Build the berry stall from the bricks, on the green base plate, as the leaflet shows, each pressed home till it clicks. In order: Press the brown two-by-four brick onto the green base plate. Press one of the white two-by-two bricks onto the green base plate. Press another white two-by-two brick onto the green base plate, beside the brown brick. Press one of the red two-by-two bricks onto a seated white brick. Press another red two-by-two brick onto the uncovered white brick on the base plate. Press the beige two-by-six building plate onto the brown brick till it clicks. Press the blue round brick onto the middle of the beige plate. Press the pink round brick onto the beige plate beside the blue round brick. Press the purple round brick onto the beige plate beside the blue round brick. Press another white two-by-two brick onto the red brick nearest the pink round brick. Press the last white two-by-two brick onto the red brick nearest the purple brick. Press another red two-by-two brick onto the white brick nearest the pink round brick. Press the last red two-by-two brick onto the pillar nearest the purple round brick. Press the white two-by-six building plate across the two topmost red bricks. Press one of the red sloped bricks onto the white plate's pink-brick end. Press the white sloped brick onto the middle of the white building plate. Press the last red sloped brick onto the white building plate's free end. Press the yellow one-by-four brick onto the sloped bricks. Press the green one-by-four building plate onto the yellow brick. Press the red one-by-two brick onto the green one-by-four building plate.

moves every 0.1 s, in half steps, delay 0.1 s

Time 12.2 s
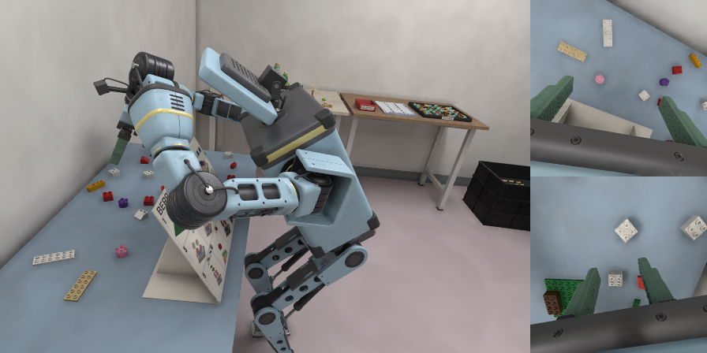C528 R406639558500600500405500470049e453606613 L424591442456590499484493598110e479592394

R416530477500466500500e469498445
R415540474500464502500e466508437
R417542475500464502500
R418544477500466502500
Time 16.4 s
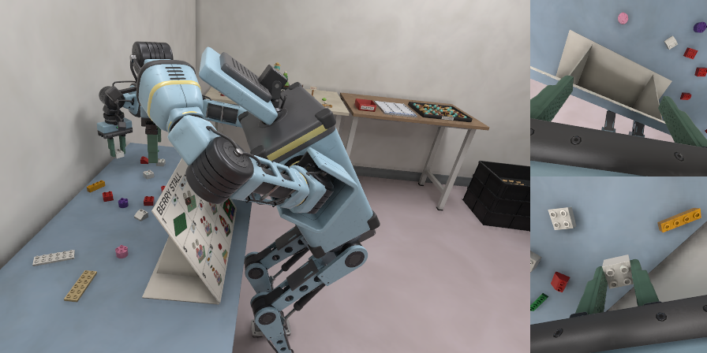C528 R380643547500600500437500422030e442603589 L448590442499600500480500598110e491571391

R506480499
hold
hold
B500500499
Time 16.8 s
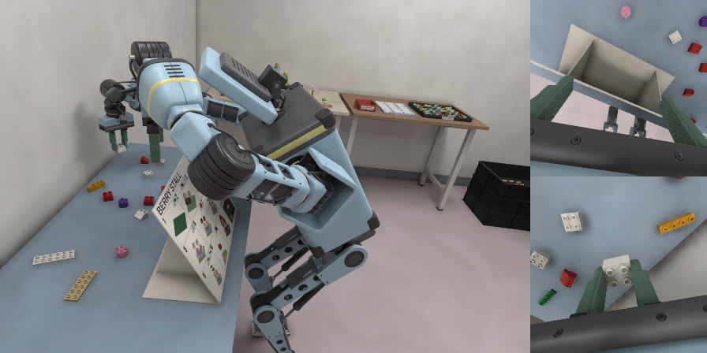C528 R381639547500600500437500422030e443602589 L448590442500600500480500598110e491570391

B498502492
B495506478
B491511462
R502498498 B488516450
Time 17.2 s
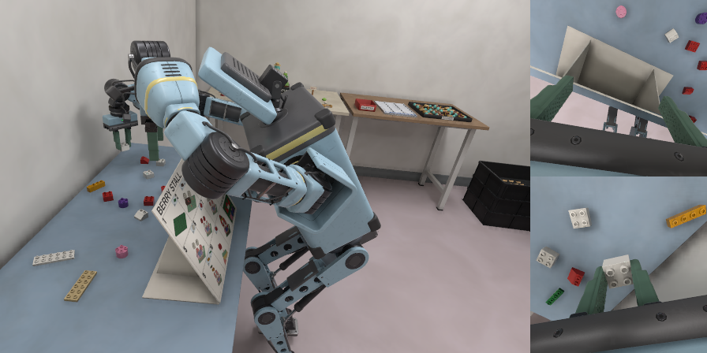C528 R386640556500600500432500426030e450602594 L446590447500600500486500599110e487570393

B486519440
B485520433
B484521430
B484521431
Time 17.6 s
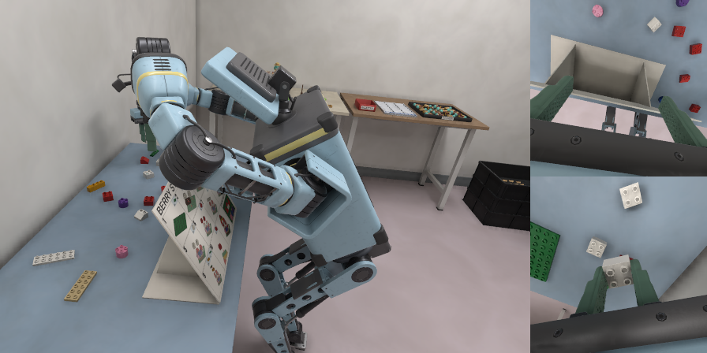C528 R407640580500600500419500441030e477602605 L444590462500600500506500600110e473570401

B486519436
B488517445
B490513456
B493509470
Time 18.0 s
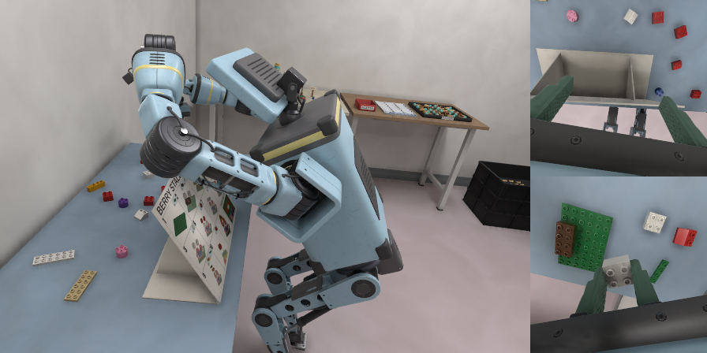C528 R428639597500600500410500456030e501602610 L444590474500600500523500597110e462570410

B497504486
hold
hold
hold
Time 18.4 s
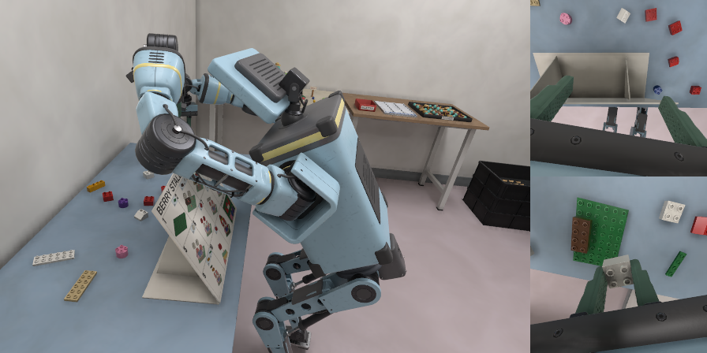C528 R431640599500600500409500458030e505602610 L444590476500600500526500597110e461570411

hold
R506486492500510500500
R509484484500520500500
R516518473500528500500
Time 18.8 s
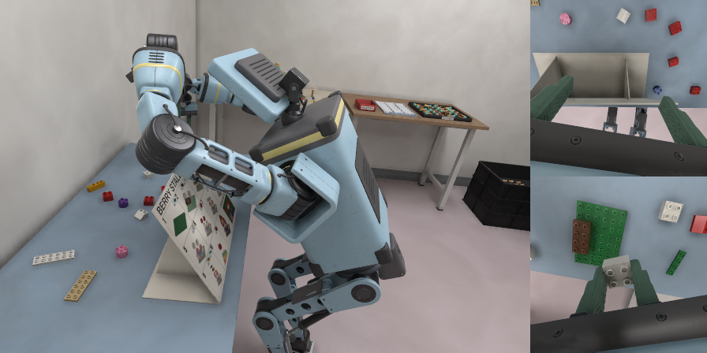C528 R432638598500600500406500465030e505602611 L444590476500600500525500597110e461570411

R524560465500534500500
R523578467500536500500
R516576473498534501500
R509564484498530501500
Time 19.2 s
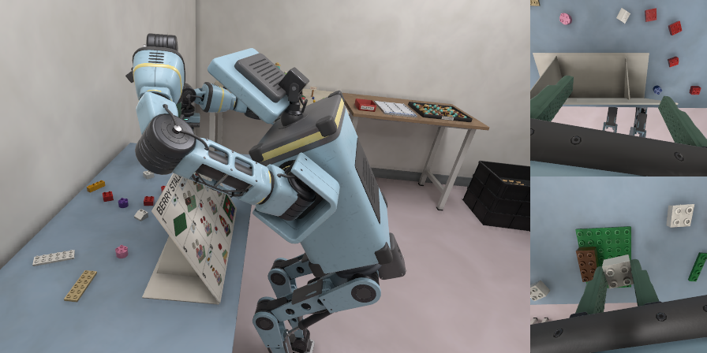C528 R436652591500600500400500490030e508610614 L444590476500600500526500597110e461570411

R504546494500524500500
R502524499500514500500
R502508499
hold
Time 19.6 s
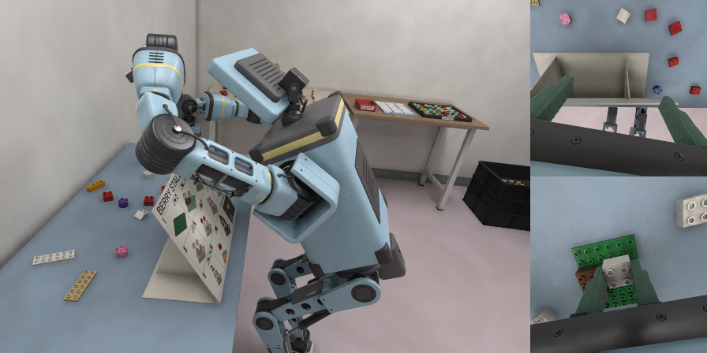C528 R437659590500600500400500502030e509613615 L444590476500600500525500597110e461570411

hold
hold
hold
R498500501
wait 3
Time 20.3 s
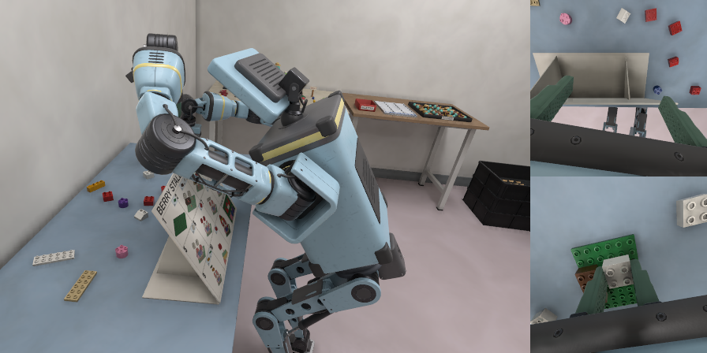C528 R437659590500600500400500502030e509613615 L444590476500600500526500597110e461570411

R503510501499500498500
R503522503
R503528503
R501528502
R500522500
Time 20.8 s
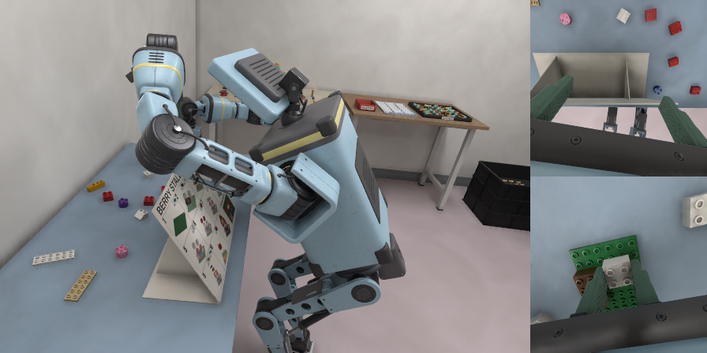C528 R437663591501600500400501502030e509616615 L444590476500600500526500597110e461570411

R500514500
R500512500
R500514500
R500520500
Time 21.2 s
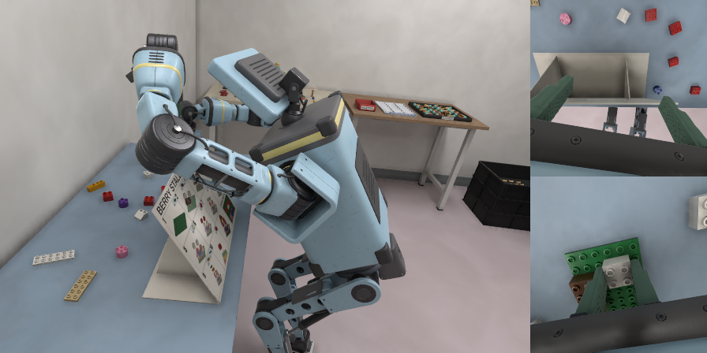C528 R437665591500600500400500502030e509616615 L445589476500600500526500597110e461570411

R502526499
hold
hold
R500514500
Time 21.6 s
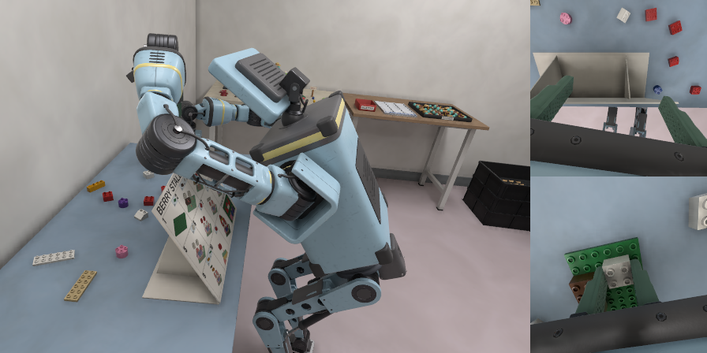C528 R437665591500600501400500502030e509616615 L445590476500600500526500597110e461570411

R500504500
R502502499
hold
hold
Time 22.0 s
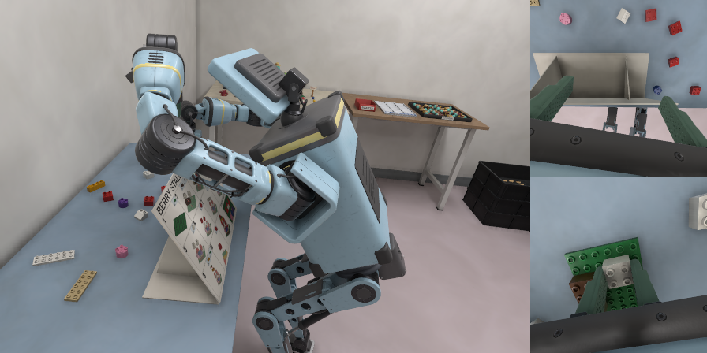C528 R438666591500600500400500502030e509617615 L444590476500600500525500597110e461570411

R502500499
R502504499
R502510499
R500516500
R500524500
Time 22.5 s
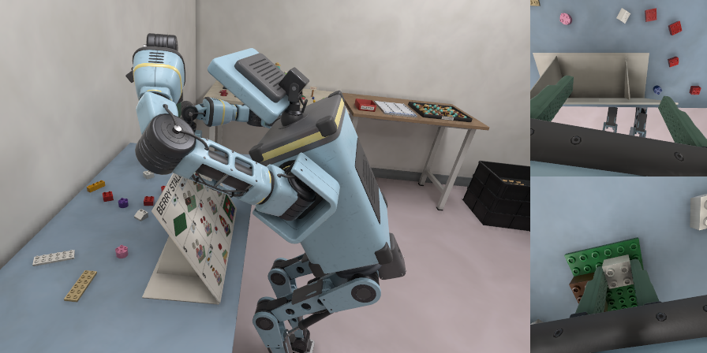C528 R438666590500600500400500502030e510617615 L444589476500600500526500597110e461570411

hold
hold
hold
R500508500
R500500500499500498510
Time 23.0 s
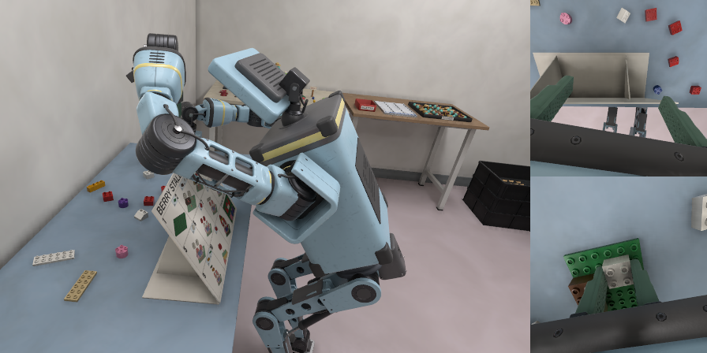C528 R438667590500600500400500502030e510617615 L445590476500600500526500597110e461570411

R500498500499500498508
hold
hold
R500496500
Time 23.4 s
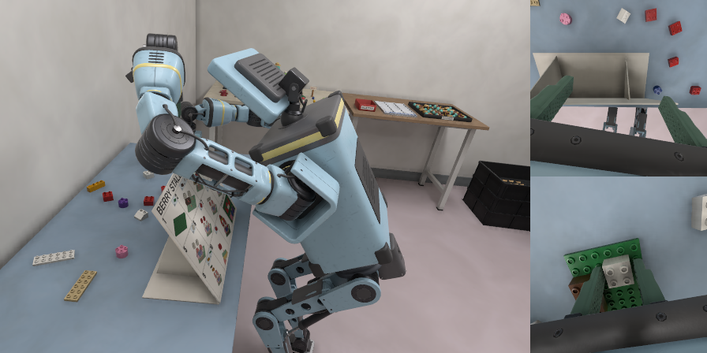C528 R438666590501600500400501502038e509617615 L444590476500600500525500597110e461570411

R500478500
R503458501
R515446508500496500500
R534448518500490500511
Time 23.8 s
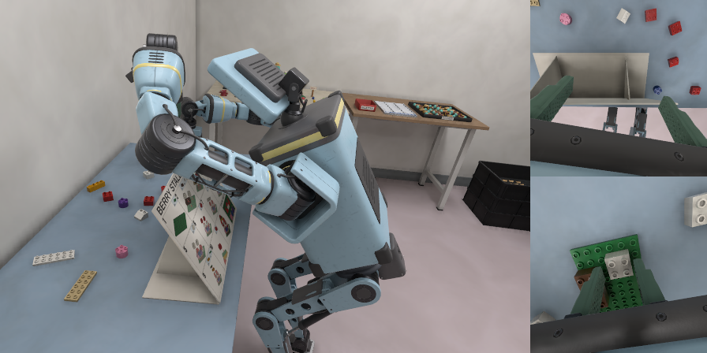C528 R439658591501600500400501501038e510613616 L444590476500600500526500597110e461570411

R559466531500484500500
R577482542500482500500
R587494547500480500500
R587500547500480500500
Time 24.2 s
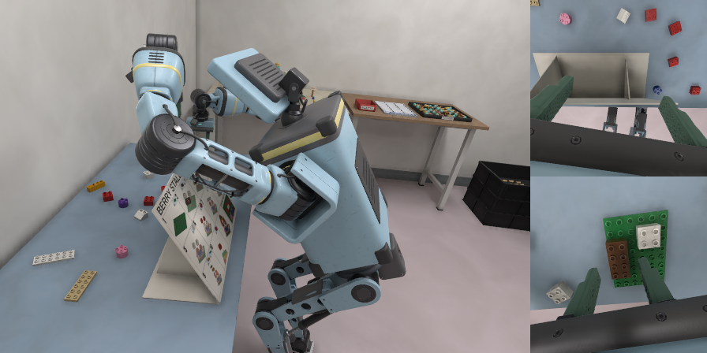C528 R455653599500600500401500487049e524612627 L444590476500600500526500597110e461570411

R587500545500480500500
R584502543500480500500
R579510541499480498500e586494530
R569520536499480498500
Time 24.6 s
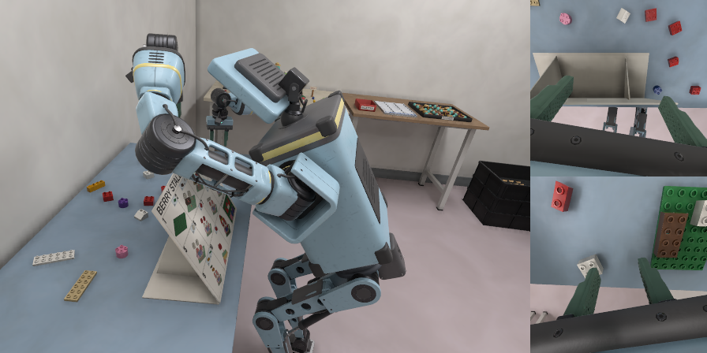C528 R473654608500600500404500472049e544612635 L444590476500600500526500597110e461570411

R544530525500484500500
R523536513500488500500
R509524503499492498500
R502508499
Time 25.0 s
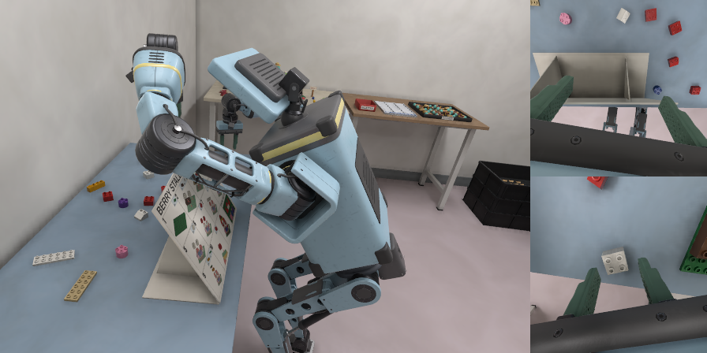C528 R480660612500600500407500463049e552613637 L444590476500600500525500597110e461570411

hold
hold
R503512503
R506526504500498500500
R505532503
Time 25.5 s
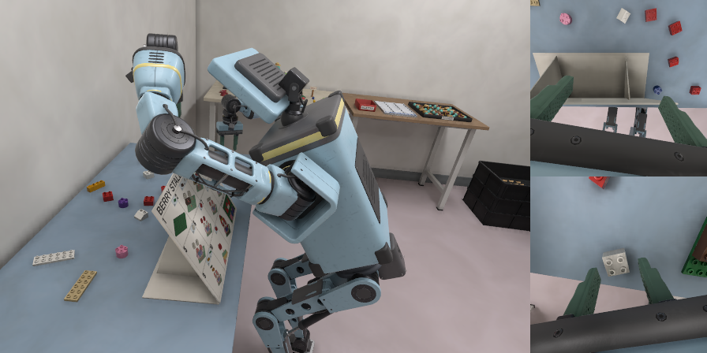C528 R480662612500600500407500462049e553614637 L444590476500600500526500597110e461570411

R501528502
R500520500
R500510500
R500504500
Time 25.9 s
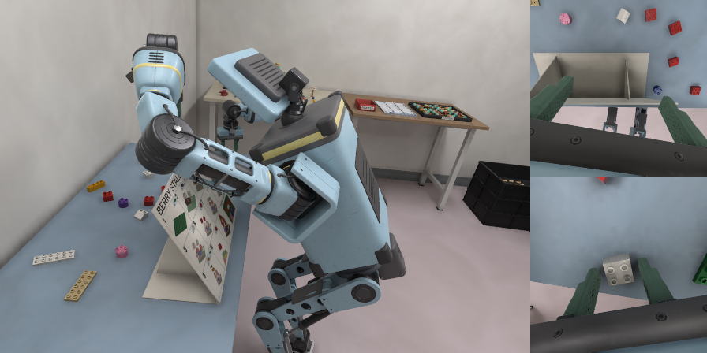C528 R481668612500600500408500462049e553615637 L444590476500600500526500597110e461570411

hold
R500500500500500500460
R500500500500500500460
R500500500500500500460
